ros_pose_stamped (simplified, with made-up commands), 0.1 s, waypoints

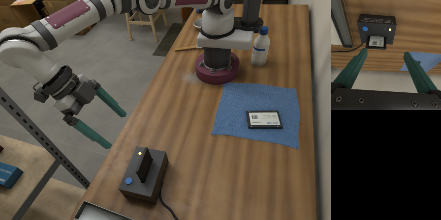R 489 -140 200, -7 41 -91, -100 -7 5, 80. Camera 729 150 602, -59 -34 -73, -35 92 -15
pose: {position: {x: 0.4888, y: -0.1403, z: 0.1998}, orientation: {x: -0.711, y: 0.669, z: 0.172, w: 0.129}}
gripper: {position: 0.0796}

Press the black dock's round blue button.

pose: {position: {x: 0.4868, y: -0.1413, z: 0.2018}, orientation: {x: -0.712, y: 0.668, z: 0.175, w: 0.128}}
